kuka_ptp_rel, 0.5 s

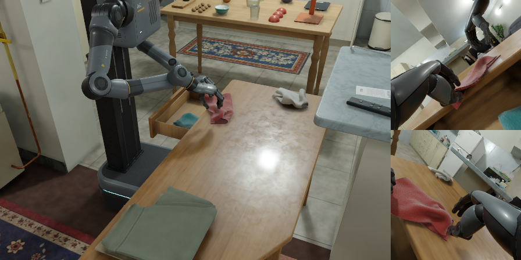R joints 9 51 -56 121 -9 -43 59, 471 -88 806, 22 11 -97, 88 40 25, 34, tips 16 22 124, 26 72 125, 6 73 125, -15 73 121. L joints -42 8 -31 117 50 9 -58, 387 87 745, 67 -15 -73, -71 15 -69, 15, tips 17 -31 123, 25 -62 124, 6 -63 124, -14 -59 121. Torso joints 662. Base. Camera 946 -1441 1657, -32 76 -57, 93 37 -1

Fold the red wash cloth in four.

R: GRIP(34.6)
L: PTP_REL {A1 -0.68, A2 -1.40, A3 0.75, A4 0.19, A5 -0.20, A6 -1.89, A7 -0.50}
L: GRIP(1.4)
L: SET_thumb({thumb_x 0.4, thumb_y -6.8, thumb_z -0.2})
L: SET_index({index_x -0.6, index_y 6.8, index_z -0.1})
L: SET_middle({middle_x 0.0, middle_y 7.8, middle_z 0.0})
L: SET_ring({ring_x 0.2, ring_y 7.5, ring_z -0.3})
